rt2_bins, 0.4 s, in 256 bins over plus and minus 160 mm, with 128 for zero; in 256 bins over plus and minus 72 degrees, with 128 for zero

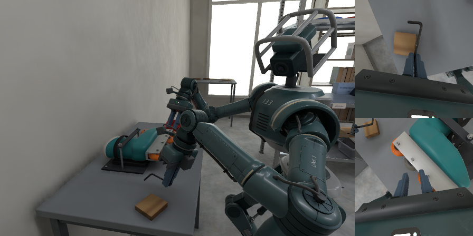R 503 47 146, 30 48 -82, 86 -51 1, 26. L 451 353 80, 35 6 -93, -53 -81 -25, 4. Base. Camera 330 831 438, 18 -94 -30, -98 -18 -1

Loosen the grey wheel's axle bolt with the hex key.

0 128 128 128 128 128 128 195 140 79 161 95 156 111 254 128 128 128
